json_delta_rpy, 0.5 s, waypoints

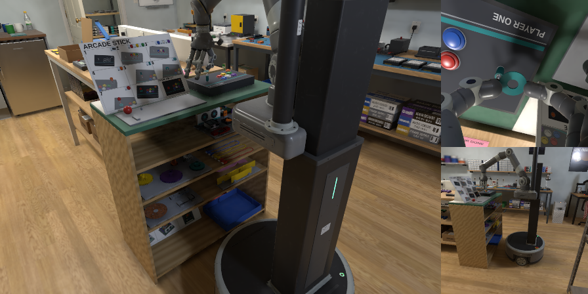R 632 -37 983, 0 0 -100, -36 93 0, 27, tips 0 -28 158, 30 100 174, 0 22 160, -30 101 174. Base. Camera -544 697 1335, 72 -50 -49, -58 -82 -2

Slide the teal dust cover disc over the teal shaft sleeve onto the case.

{"arm": {"position": {"x": 12.1, "y": -20.6, "z": -7.6}, "rotation": {"roll": -0.1, "pitch": -0.2, "yaw": -1.6}, "grip": 0.08, "thumb": {"thumb_x": 0.0, "thumb_y": 3.1, "thumb_z": -1.5}, "index": {"index_x": 0.0, "index_y": 0.5, "index_z": -0.3}, "middle": {"middle_x": 0.0, "middle_y": -5.0, "middle_z": -2.3}, "ring": {"ring_x": 0.0, "ring_y": -0.4, "ring_z": 0.2}}, "base": {"forward": 0.1, "left": 0.0, "turn_left": 0.0}}
